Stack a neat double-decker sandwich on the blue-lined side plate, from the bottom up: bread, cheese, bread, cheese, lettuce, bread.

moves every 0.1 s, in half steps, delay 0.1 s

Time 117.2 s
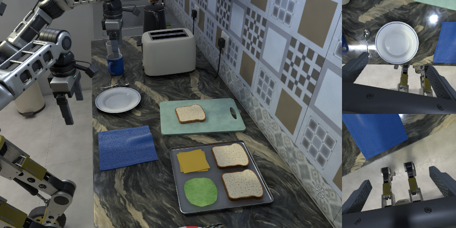C537 R428624417500600500502500400110e399581352 L448616504500600500502500400110e384579532

hold
B505500502
B517500506
B533500511
B546501514
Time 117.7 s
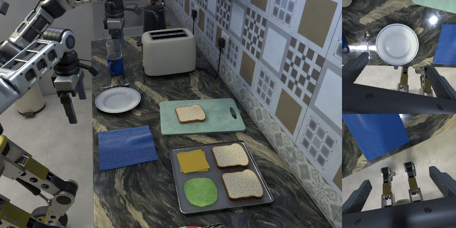C537 R432624419500600500503500400110e403581353 L451615506501600500504500400110e386579532

B552501516
B551501516
B544500515
B531500510
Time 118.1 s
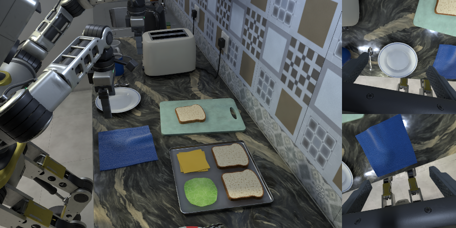C537 R455624425500600500508500400110e428581358 L470616513500600500508500400110e402579536

B514500505
B501500508
B497500520
B498500536
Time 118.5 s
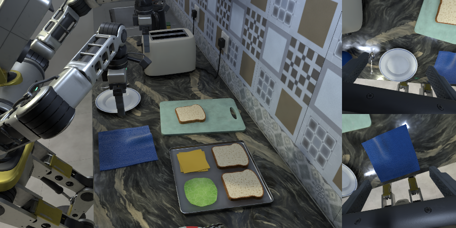C537 R461624428500600500511500401110e438581360 L473616517500600500511500401110e408579538

R503502503 L500502504 B500500550
B501500561
B501500567
B501500568
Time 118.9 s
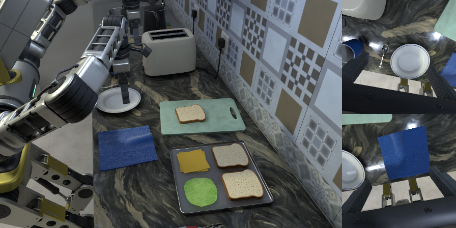C537 R461624445500600500527500404110e448581372 L458616534500600500527500404110e392579544

L500500500 B500500564
B500500556
B500500544
B500500528
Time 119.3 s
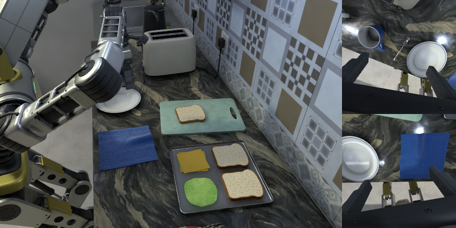C537 R457624463500600500544500410110e458581391 L438616551500600500544500410110e371579548

L503500499 B500500512
R501500498 L503500497
R501500498
hold
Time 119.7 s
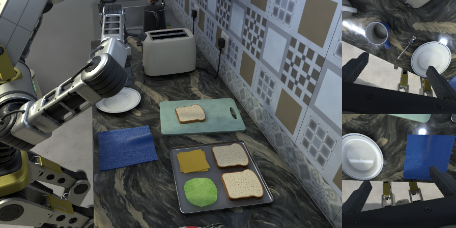C537 R456624467500600500547500412110e461581396 L435616553500600500548500412110e365579548

hold
R514512502503514499460
R531522505503530499460
R537526506503536499460
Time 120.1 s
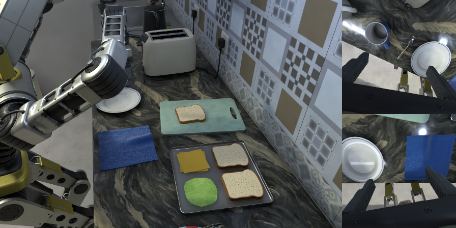C537 R460626467500600501537501407069e461582395 L435616553500600500548500412110e365579548

R536526508503536497460
R534528507503536497461
R535526505505534498500
R535526505505534498500
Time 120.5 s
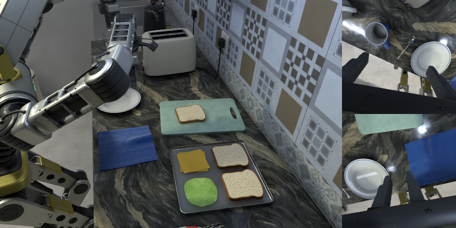C537 R467632468502600503511503401027e463585395 L435616553500600500548500412110e365579548

R535526505503536497500
R534526507503536499500e501502503
R534526507503534497500
R534524507503534497500
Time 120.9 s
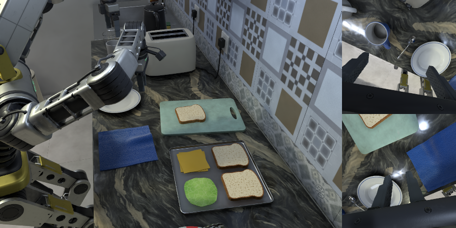C537 R474637470504600505487505401027e463586395 L435616553500600500548500412110e365579548

R535526505505534498500
R537526506505534498500
R537526506503536497500
R534526507503536497500
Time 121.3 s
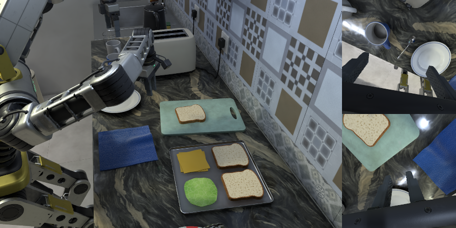C537 R482643471507600506462509408027e464588396 L435616553500600500548500412110e365579548

R535526505503534497500
R535526505504534500500
R535526505504534500500
R534526507503534497500
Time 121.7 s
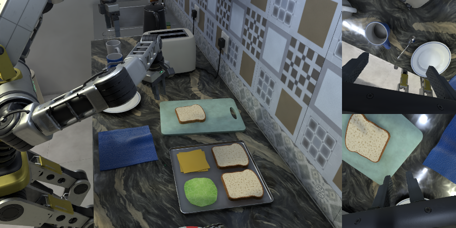C537 R491650472510599507436512424027e466591399 L435616553500600500548500412110e365579548

R532528506503536497500
R533528504503536497500
R533528504503534497500e500506515
R535528505503534497500
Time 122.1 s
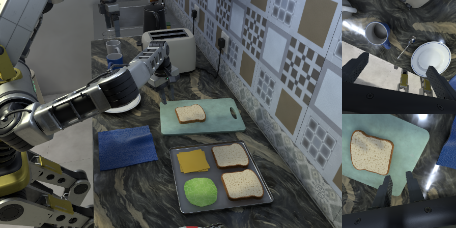C537 R497655473513599506420514441027e466594401 L435616553500600500548500412110e365579548

R533526504503534497500
R533528504505534498500
R533530504505534498500
R531530505503534497500
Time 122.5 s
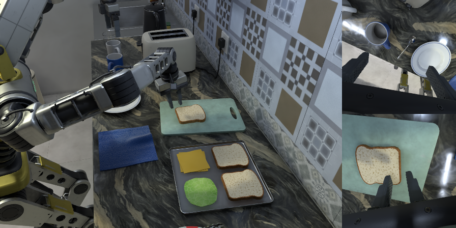C537 R506662474517598505407517468027e467597406 L435616553500600500548500412110e365579548

R526526505503532497500
R516514503503518499500
R504506500500506500500
R500500500
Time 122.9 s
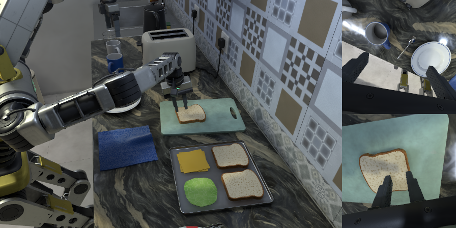C537 R509666475518598504403518482027e467600409 L435616553500600500548500412110e365579548

hold
R498502499
R491520500500496500500
R486538502500494500500
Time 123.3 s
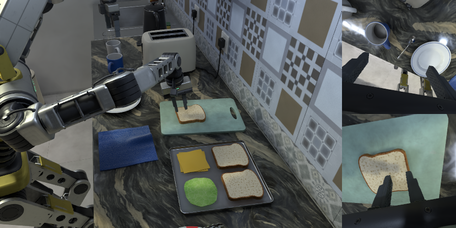C537 R509667475518598503403518482027e467600409 L435616553500600500548500412110e365579548

R490540502
R496530500500498500500
R500516500
R500508500
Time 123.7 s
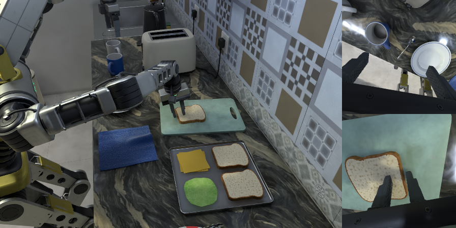C537 R507674475518598504404518480027e468603409 L435616553500600500548500412110e365579548

hold
hold
R500502500500500500480
hold
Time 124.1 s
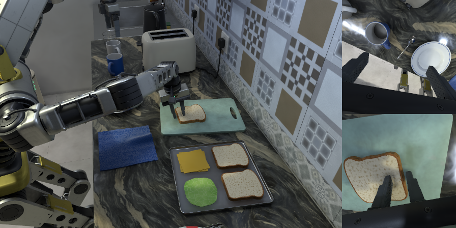C537 R507674475518598504404519480027e468603409 L435616553500600500548500412110e365579548

hold
hold
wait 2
R508472501501500498500
R514438502502500496500
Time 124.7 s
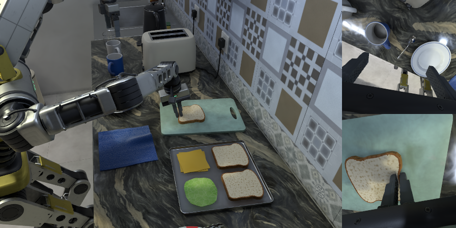C537 R507674475518598504404519480006e468603409 L435616553500600500548500412110e365579548

R516412503501500494500
R512400503501500494500
R498396510501498494500e480450504
R481406518501496494500e477450507
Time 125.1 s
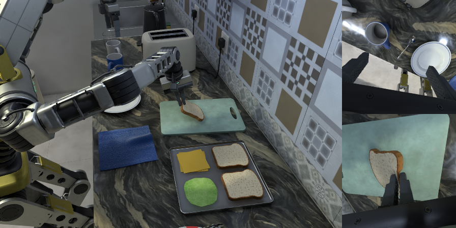C537 R510657476522597505405523480005e466596409 L435616553500600500548500412110e365579548

R451436530502486496500
R426470543501474498500
R412492548501470498500
R405504549500472500500
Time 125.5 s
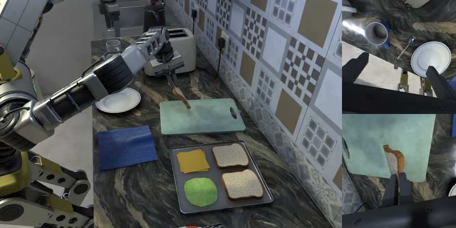C537 R500643482524597508408526470005e462588410 L435616553500600500548500412110e365579548

R403506548500472500500
R405506549500472500500
R405506549500474500500
R405508549499474502497e479490537
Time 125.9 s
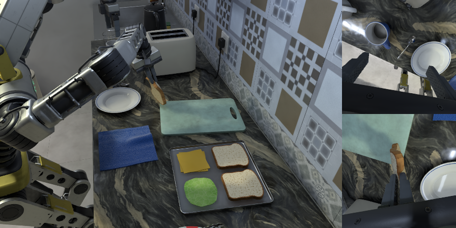C537 R479644493523596513417526451005e459585414 L435616553500600500548500412110e365579548

R405508549499472502500
R406506547500472500505
R417506542502476501500
R454504523
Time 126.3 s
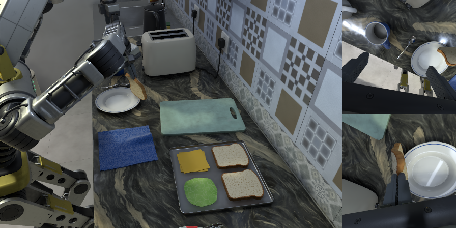C537 R458645504520597517429526434002e455584423 L435616553500600500548500412110e365579548

hold
hold
R500500500
hold
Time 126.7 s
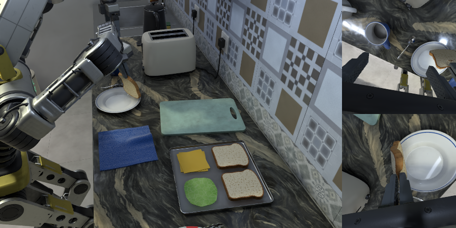C537 R453646507518597519432526431005e453584425 L435616553500600500548500412110e365579548

R497500501
R482500510500494500500
R465502519500488500500
R460502521500488500500
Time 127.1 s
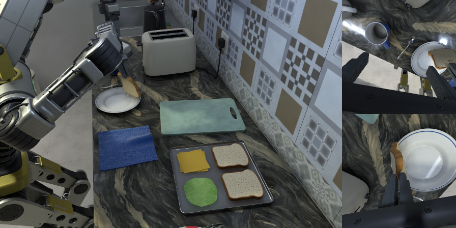C537 R451646507518597519434526430005e453584426 L435616553500600500548500412110e365579548

R465502519500490500500
R480502511
R494500504500498500500
hold
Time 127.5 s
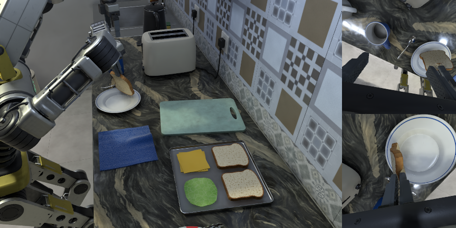C537 R444646511516597520439526425005e450584430 L435616553500600500548500412110e365579548

hold
hold
hold
hold
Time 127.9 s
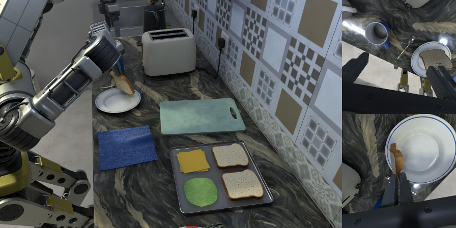C537 R444646511516597520439526425005e450584430 L435616553500600500548500412110e365579548

hold
hold
hold
R495520491501500498500
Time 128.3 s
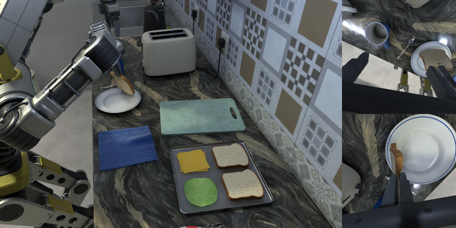C537 R444646511516597520439526425005e450584430 L435616553500600500548500412110e365579548

R493542481503500497500
R489550475506500496500
R484548473507500494500
R480546471508500493500
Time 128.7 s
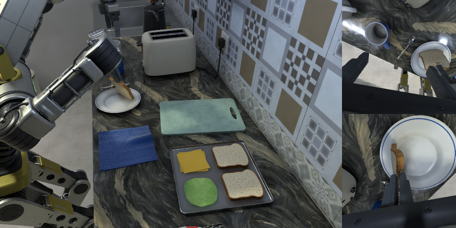C537 R442653508518596523440529426005e452585428 L435616553500600500548500412110e365579548

R477544472508500493500
R476544471507500494500
R476546471507500494500e496492500
R479546473e495498506
